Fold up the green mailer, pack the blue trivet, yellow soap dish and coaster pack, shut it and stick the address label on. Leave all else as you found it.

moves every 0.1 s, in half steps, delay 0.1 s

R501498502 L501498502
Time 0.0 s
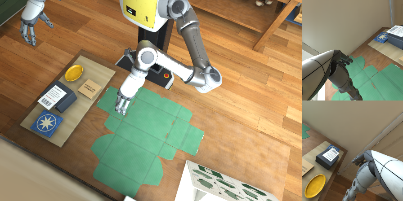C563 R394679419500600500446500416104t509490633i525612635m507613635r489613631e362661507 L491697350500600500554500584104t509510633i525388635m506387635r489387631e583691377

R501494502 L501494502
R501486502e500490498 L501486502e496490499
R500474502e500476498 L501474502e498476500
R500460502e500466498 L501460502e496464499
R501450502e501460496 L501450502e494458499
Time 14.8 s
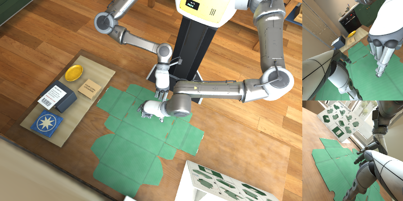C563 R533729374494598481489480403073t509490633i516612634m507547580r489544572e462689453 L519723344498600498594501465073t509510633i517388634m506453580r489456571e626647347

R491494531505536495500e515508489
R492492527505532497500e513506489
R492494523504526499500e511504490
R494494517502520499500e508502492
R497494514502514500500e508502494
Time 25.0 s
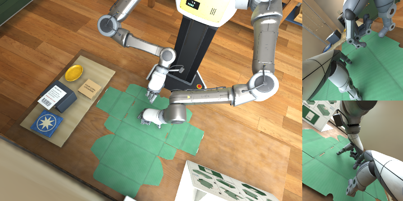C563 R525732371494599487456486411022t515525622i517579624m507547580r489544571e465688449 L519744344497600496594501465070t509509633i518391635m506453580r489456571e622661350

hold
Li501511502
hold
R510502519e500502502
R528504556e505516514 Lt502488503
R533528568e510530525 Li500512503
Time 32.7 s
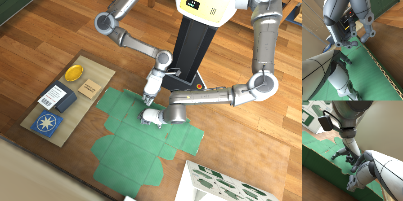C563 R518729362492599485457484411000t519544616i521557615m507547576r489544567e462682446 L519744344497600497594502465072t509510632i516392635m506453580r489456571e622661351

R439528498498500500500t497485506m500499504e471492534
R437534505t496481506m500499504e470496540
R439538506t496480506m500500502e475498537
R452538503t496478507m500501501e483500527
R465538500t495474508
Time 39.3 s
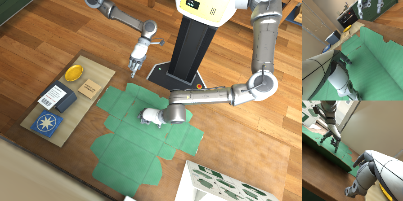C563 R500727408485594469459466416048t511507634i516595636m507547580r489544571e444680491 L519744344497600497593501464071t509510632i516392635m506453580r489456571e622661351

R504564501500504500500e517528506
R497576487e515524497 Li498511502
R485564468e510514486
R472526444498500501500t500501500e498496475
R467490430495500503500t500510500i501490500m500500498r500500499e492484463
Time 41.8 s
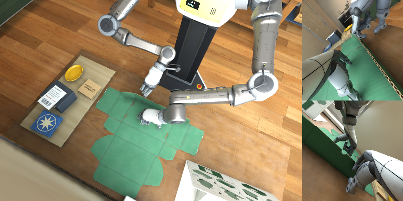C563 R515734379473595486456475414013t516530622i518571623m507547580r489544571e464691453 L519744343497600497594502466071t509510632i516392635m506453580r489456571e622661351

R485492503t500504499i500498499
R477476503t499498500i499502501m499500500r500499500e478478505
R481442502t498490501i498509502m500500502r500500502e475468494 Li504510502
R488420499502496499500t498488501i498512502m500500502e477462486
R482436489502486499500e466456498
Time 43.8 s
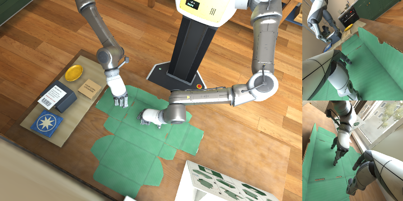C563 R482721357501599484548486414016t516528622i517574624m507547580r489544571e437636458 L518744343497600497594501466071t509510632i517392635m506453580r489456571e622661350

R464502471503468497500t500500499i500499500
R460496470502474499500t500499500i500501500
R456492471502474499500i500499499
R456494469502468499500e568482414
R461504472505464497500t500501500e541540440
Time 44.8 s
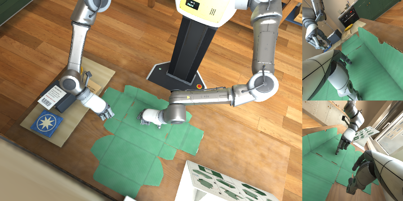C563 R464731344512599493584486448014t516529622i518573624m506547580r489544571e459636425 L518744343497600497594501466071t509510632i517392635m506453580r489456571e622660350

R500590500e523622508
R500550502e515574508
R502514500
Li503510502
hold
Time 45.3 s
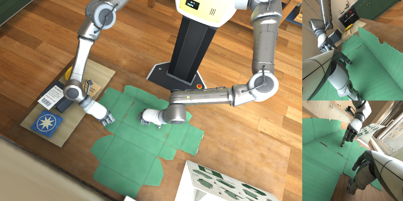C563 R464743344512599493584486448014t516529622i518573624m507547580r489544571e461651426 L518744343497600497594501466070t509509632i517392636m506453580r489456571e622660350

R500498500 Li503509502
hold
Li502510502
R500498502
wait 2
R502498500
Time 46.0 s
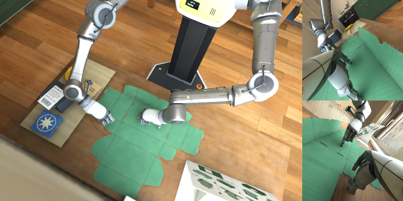C563 R464743344512599493584486448014t516529622i518573624m507547580r489544571e461651426 L518744343497600497594501466071t509509632i516392635m506453580r489456571e622660350

hold
hold
R502500500
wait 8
Li503511503
hold
hold
Li503510502
hold
hold
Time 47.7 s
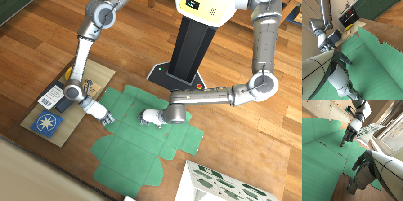C563 R464743344512599493584486448014t516529622i518573624m507547580r489544571e461651426 L518744343497600497594501466070t509510632i516392636m506453580r489456571e622660350

hold
hold
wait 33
R501456502e481466510
R501412502e461434524
R502390500e460428529
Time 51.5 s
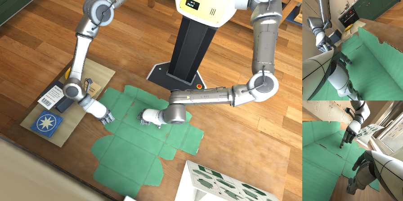C563 R464734344512599492584486447014t516529622i518573624m507547580r489544571e456643429 L518744343497600497594501466071t509510632i517392635m506453580r489456571e622660350

R503402505500504500500t500498500i500501499e466432529
R508426516500512498500
R517454533499520498500
R526482545497528497500t499497500i499503500
R530498555495532497500t500498500
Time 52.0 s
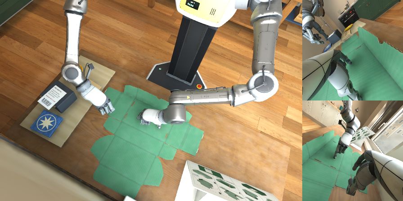C563 R467718350511599489576485436017t516527622i518574623m507547580r489544571e445626442 L518744343497600497594501466071t509510632i516392635m506453580r489456571e622660350

R533506557495534497500t499496500i499504500
R533506557495536497500t500498500i500502500
R534506555494536499500t499496500i499504500
R532506557494536499500t500498500i500501500
R532508557494536499500t499495500i499504500
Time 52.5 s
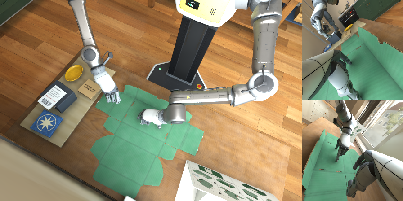C563 R476719365507598481551480416024t515522622i517579623m507547580r489544571e435630465 L518744343497600497594502466071t509510632i516392635m506453580r489456571e622660350

R532508555492536498500t500498500i500501500
R534508555492536498500t499496501i499505501
R532508555494536499500t500499500i500502500
R532508555494536499500t499496503i500504503
R534508554494536499500t500498501i500501501e504552542
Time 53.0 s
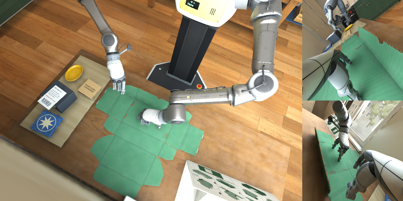C563 R483721380501597475520475405030t514519623i516584624m507547580r489544571e432646485 L518744343497600497594502466071t509510632i516392635m506453580r489456571e622660350

R534510554494536499500t499495504i500504504
R534510554494536499500t500498502i500501501
R536510554494538499500t499497504i500504505
R536510554494538499500t500499501i500501501e518564511
R536510554494536499500t499496504i500504504
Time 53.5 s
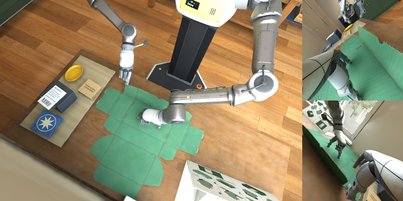C563 R492722395494595470486469406037t513514628i516588630m507547580r489544571e435661492 L518744343497600497594502466071t509510632i516392635m506453580r489456571e622660350

R534510554496536499500t499498502i500501500
R534510554496536499500t499496504i500504504
R534514547496534501500t499495504i500505505e540582497
R518540519498522501500e531558491
R501566488i500502502e521536489
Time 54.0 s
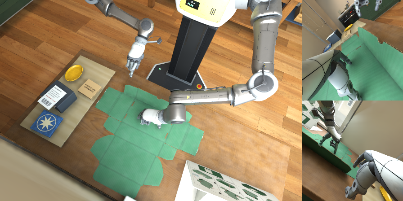C563 R498724407486594468460466415046t512508633i516595635m507547580r489544571e442677494 L518744343497600497594502466071t509510632i516392635m506453580r489456571e622660350

R490580473e515524489
R488572466t500502498i500499499e512520486
R478536447498500501500t500504499i500498500e504504474
R470498427495500503500t501513498i501489500m500500498r500500498e497492460
R476484420497500505500t501502497i500497497m500501500r500499500e500492447
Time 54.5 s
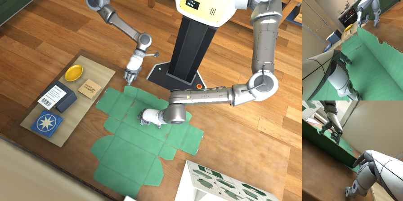C563 R494739397484593468459464416044t512510633i516593635m507547580r489544571e446683491 L518744343497600497594502466071t509510632i516392635m506453580r489456571e622660350

R492486422500502508500t500503500i500497500m500500499r500499500e510502434
R509486428506504508500t500513498i501487498m500500498r500500498
R524486436512504509500t501522496i502480496m500500496r500500497
R535488447515504508500t502531491i503471491r500500497
R545488457515504508500t501523492i503479492m500500497r500500497e536512418
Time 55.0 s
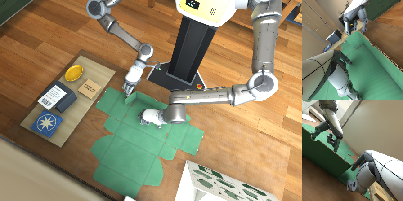C563 R495735378477594474459467415006t516534628i518567630m507547576r489543568e451684469 L518744343497600497594502466071t509510632i516392635m506453580r489456571e622660350

R549486475517504506500t497481501i499514497m500499504r500500503e534508428
R550488487516502504500t498483497i498519495m500499504e533508440
R551488494512502501500t498485494i497525494
R546492497t499493497i500499497m500501502
R539494499502500499500t498499505i502481498m500501500r500501499
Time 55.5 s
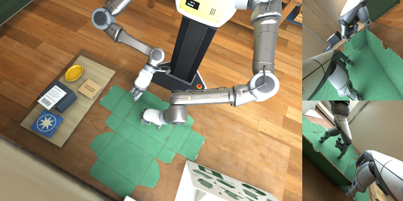C563 R505733375473595485458475413027t515520623i517581622m507546579r489543571e458687457 L519743343495600498593504464065t509509633i520402638m506453580r489456571e623661350

R535496500t499514504i505468493m500500497r500500497 Li500499500
R530500503t501529496i506467484 Li499497500
R528504503t502531491i505477486m500500497r500500497 Li499495499
R525504500t502527489i504481491m500500497r500500497 Li498493499
R519502498t503523485i502489500m500500497r500500497 Li499490498
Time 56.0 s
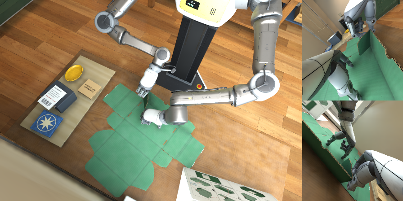C563 R511733376474595486459475412000t517538625i523543610m507547576r489543567e461689455 L519743343494600498593505465061t509508633i518407638m506453580r489456571e623661350

R515500497t501516490i500495504m500500497r500500497 Li499488498
Rt501511494i499502507m500500497r500501497 Li500487498
Rt501507497i498508509m500500497r500501497 Li500486498
Rt500505497i497510510m500500497r500501497 Li500485498
Rt500504497i497511510m500500497r500501498 Li500484497
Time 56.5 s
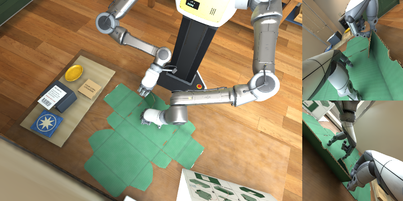C563 R512734376474595485459475412000t517535624i523537611m507547571r489544562e462690455 L519743343495600498593503464066t509508633i516400637m506453580r489456571e623661350

Ri498511511m500501499r500502499 Li500490497
Rt500503498i497511510m500501501r500501501 Li501495498
Ri497512510m500501503r500500503 Li501494498
Rt500502498m500500504r500499504 Li501493497
Ri497512510m500499504r500499504 Li500492497
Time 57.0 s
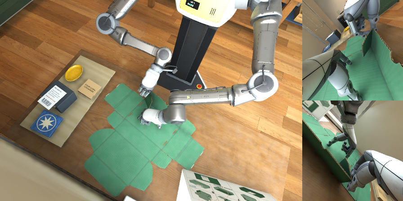C563 R512734376474595485459475412000t517534624i523539612m507548571r489545563e462690454 L519744343498600496594501465070t509509632i516393636m506453580r489456571e622660350

Rm500499504r500499503 Li500491497
Ri497512510r500499503 Li500490497
Rm500500502 Li500490496
Rm500500502r500500502 Li500491497
hold
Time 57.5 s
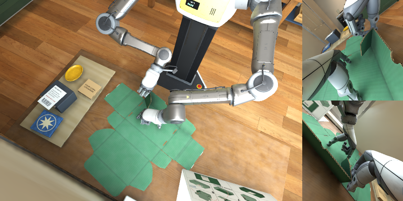C563 R512734376474595486459475412000t517534624i523539612m507547576r489544568e462690454 L519744343499600496594499465074t509509632i516385633m506453580r489456571e621660350

R504500499t500501499i497509509r500500501 Li501497499
R492492498i499503503 Li501500500
R482478498t500499500i500501500m500500499r500500499e484480500 Li501501500
R482446498e477468492 Li501503501
R486420497502498499500t500501499i498509507m500500501r500500501e477460486 Li501506502
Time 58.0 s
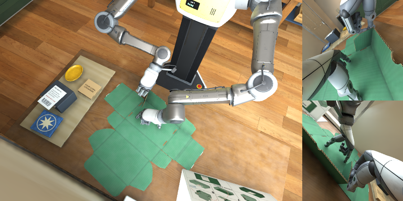C563 R509728375474595485459475412000t517533624i524539611m507547577r489544568e459686454 L519744343500600496594499465075t509509633i516383632m506453580r489456571e621660350

R482434489502486499500t500499499i496519511m500500502 Li501508503
R470466480504472499500t500502499i496517511r500499503 Li501510504
R460490476505464497500t500499498i496518510m500500502 Li501512504
R457498473503462495500t500498499i498510503 Li501514504
R455502473503460495500t499494499i498510501 Li501514504
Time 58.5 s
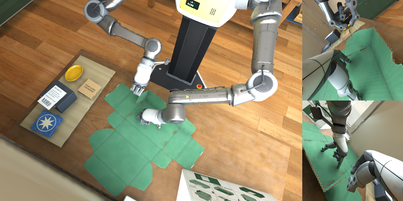C563 R502719370480597483480479404004t517533622i519560623m507547580r489543571e448673459 L519744343499600496594500465074t509510632i516385633m506453580r489456571e621660350

R455504473503460495500t499497500i499506501e457438535 Li501515504
R458504471503460495500t499495500i499506501 Li501516504
R456502471503458495500t499495500i499505500 Li501517504
R455502473505458495500t499492500i499507500
R456502471505460495500t499496500i499504500
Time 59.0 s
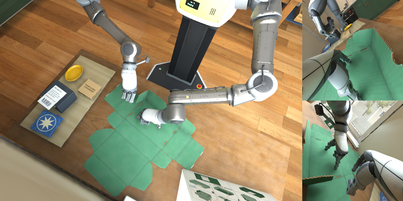C563 R492720364489598482513483402015t516526622i518569624m507547580r489543571e440661465 L518744344498600496594500465074t509511632i516387634m506453580r489456571e621660350

R456502471504460493500t499495500i499505500
R458504471504460493500t500499500i500502500
R458502471503460495500
R460502470505460495500t500502500
R465500473505468495500t501506500
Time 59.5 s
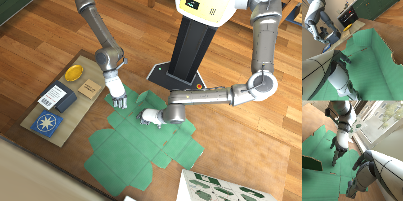C563 R481721356501599484550486415022t515522622i518574624m507547580r489543571e438635457 L518744344498600496594501465074t509511632i516388634m506453580r489456571e621660350

R473500477503476497500
R474500481500480498500t500502499i500497499e574382388
R466494479502480500500t500501500i500499500e581416396
R462496477504472499500t500502500i500499500e571470412
R461502472505464497500t501506499i501496498m500500498r500501498e546528437
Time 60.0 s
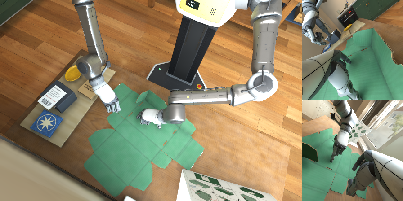C563 R472720349507599486567485428017t516527622i518573623m507547580r489543571e454611432 L518744344498600496594501465074t509511632i516388634m506453580r489456571e621660350

R463512475507462498500t500501500i500500501m499500500r500501500e525570457
R465528481507466498500t500500501i500501500r500500501e519594465
R476552488505476497500t500499501e516614477 Le497516505
R488576491502486499500i500501500e511630490
R495598495502494499500e518644500
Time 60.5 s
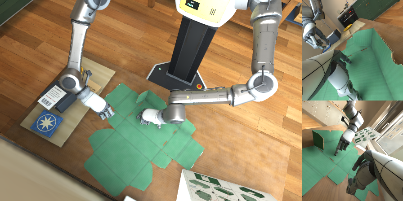C563 R464730344512599492584486447015t516529622i518573623m506547580r489543572e458634425 L518744344498600496594501465074t509511632i516388634m506453580r489456571e622660350

R500596500e526634504
R501560502e519584507
R502518500498502501500
hold
hold
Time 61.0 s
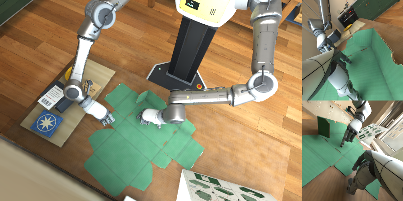C563 R464743344512599493584486448015t516529622i518573624m506547580r489543572e461651426 L518744344498600496594501465074t509511632i516388634m506453580r489456571e622660350

hold
hold
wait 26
R506502516500514500500
R515502530500526500500e448460547
R520498538500530500500e442462560
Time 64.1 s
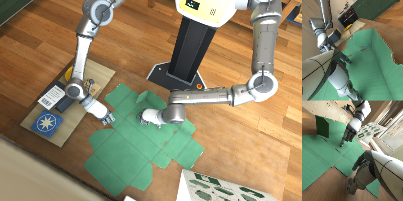C563 R465743347511599492579486440015t516529622i518573624m506547580r489543572e455645431 L518744344498600496594501465074t509511632i516388634m506453580r489456571e621660350

R521498534500528500500
R516510520500518500500
R509522506
R504520499
R505508495
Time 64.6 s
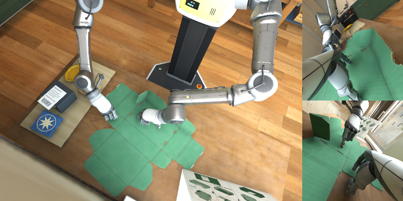C563 R468746352510599490570486430015t516529622i518573624m506547580r489543572e449644438 L518744344498600496594501465074t509511632i516388634m506453580r489456571e621660350

R518502486 L507522504502502500500
R528502476 L505522505
R523502481t500499500 L505522505502504500500i501514503
L504522507
R505500497t501503500 L502522507502504499500
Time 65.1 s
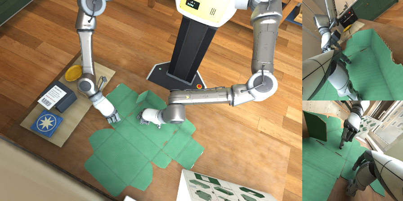C563 R472746348509599490570487430019t515525622i518573624m506547580r489543572e451645435 L518744344497600496593501464074t509512632i514390634m506453580r489456571e621660351

R504496499t501505500 L502522507502504499500i503513503
R505492497t501506500
R505490497t501507500 Li504511503
R505488497
R505486497t502509498 Li505511503
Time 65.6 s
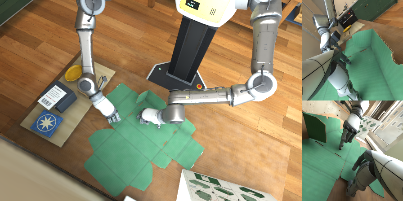C563 R472744348510599490570486430019t515524624i518573624m506547580r489543572e451643436 L518744344497600497593502463073t509512632i514391635m506453580r489456571e621661351

R507484496t502510498
R508484494t502511497
R510484492 Li506511503
R510482492t502512497
R513480491t503513497
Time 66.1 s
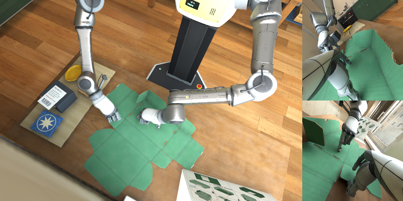C563 R473741348509599490570486430020t515524623i518573624m506547580r489543572e450640436 L517744344497600497593502463072t509511632i515392635m506453580r489456571e621661351

R513480489t503514496 L509524504
R515482487t503515496 L509524504500502498500
R517482488t503516496 L509524504i506511502
R520482484 L512524503503500497500
R523484483t503516497 L512524503503500497500
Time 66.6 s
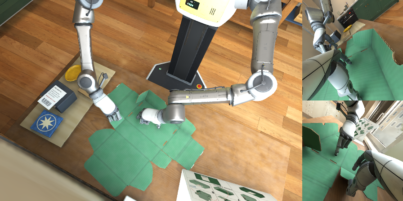C563 R475735346509599490570487430016t516528621i518573624m506547580r489543572e450636434 L518744344497600497594502465072t509511632i517391635m506453580r489456571e621661351

R525488481 L512524503i505511503
R518488486t499497501 L514524503500502498500
R510490494t498490503 Li503512503
Rt498489503
hold
